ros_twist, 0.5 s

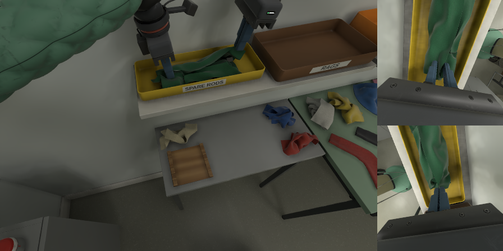R 806 -3 462, 4 15 -99, 100 2 4, 2. L 798 191 421, 4 -13 -99, -100 -2 -3, 16. Base. Camera 417 211 748, 52 -9 -85, -21 -98 -3

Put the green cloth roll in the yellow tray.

right_twist: {linear: {x: 0.000, y: 0.000, z: 0.000}, angular: {x: 0.00, y: 0.00, z: 0.00}}
right_gripper: {position: 0.003}
left_twist: {linear: {x: -0.007, y: -0.001, z: 0.000}, angular: {x: 0.01, y: -0.01, z: 0.00}}
left_gripper: {position: 0.009}
cmd_vel: {linear: {x: 0.000, y: 0.000}, angular: {z: 0.000}}
